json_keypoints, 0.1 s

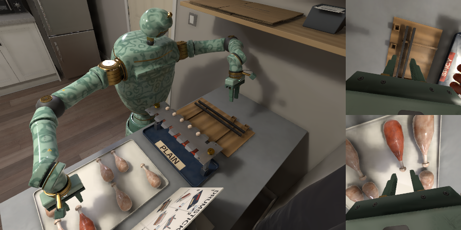R 474 -624 75, 0 0 -100, -2 -100 0, 35. L 544 231 196, 26 -1 -97, -2 -100 0, 36. Base. Camera 865 -545 754, -52 52 -68, 66 75 6
{"right": {"points": [474.0, -624.2, 195.3, 474.8, -596.1, 75.4, 473.6, -651.6, 75.2]}, "left": {"points": [512.8, 231.7, 312.0, 543.6, 202.8, 196.3, 544.8, 258.9, 196.2]}, "base": [0.0, 0.0, 0.000]}

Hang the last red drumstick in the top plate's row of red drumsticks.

{"right": {"points": [473.9, -623.6, 189.7, 474.7, -595.5, 69.8, 473.5, -650.9, 69.6]}, "left": {"points": [512.9, 232.0, 311.9, 543.6, 203.0, 196.1, 544.8, 259.1, 196.0]}, "base": [0.0, 0.1, 0.000]}
